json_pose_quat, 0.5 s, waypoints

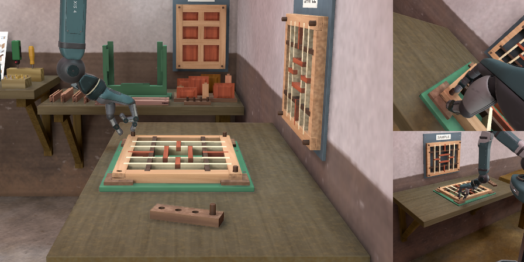R 453 -201 59, 19 -6 -98, 83 -53 19, 10, tips 15 29 124, 15 66 125, 6 43 74. Base. Camera -620 -1349 413, 75 62 -22, 64 -77 1
{"arm": {"position": [0.453, -0.201, 0.059], "rotation": [0.072, 0.872, 0.480, 0.070], "gripper": 0.010, "thumb": [0.015, 0.029, 0.124], "index": [0.015, 0.066, 0.125], "middle": [0.006, 0.043, 0.074]}, "base": [0.000, 0.000, 0.000]}

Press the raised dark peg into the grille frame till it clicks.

{"arm": {"position": [0.452, -0.201, 0.060], "rotation": [0.063, 0.872, 0.480, 0.064], "gripper": 0.008, "thumb": [0.015, 0.030, 0.124], "index": [0.015, 0.063, 0.126]}}
